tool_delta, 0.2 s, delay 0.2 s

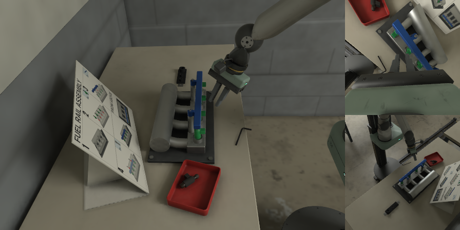R 94 563 753, -39 92 1, -71 -31 63, 15. Camera 729, -5 63 77, 100 8 0

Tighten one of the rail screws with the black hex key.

R481472510512499404506
